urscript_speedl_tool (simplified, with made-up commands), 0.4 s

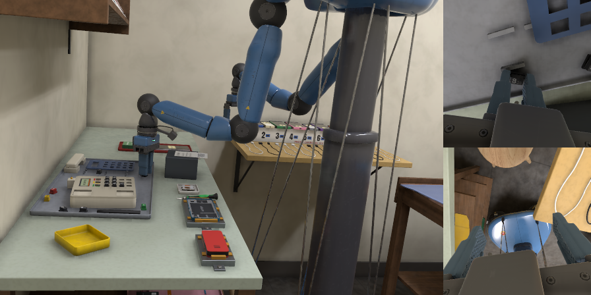R 89 305 2005, 0 100 0, 83 0 56, 94. L -223 417 1495, 0 100 0, 33 0 94, 20. Base. Camera 441, 2 21 98, 100 -8 0

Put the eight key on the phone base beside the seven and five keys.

right: speedl(in_tool([0.000, 0.000, 0.000, 0.00, 0.00, 0.00]), a=5)
right: rq_move(0)
left: speedl(in_tool([-0.001, -0.002, -0.018, 0.00, 0.00, 0.00]), a=5)
left: rq_move(219)
set_base([0.000, 0.000, 0.000])
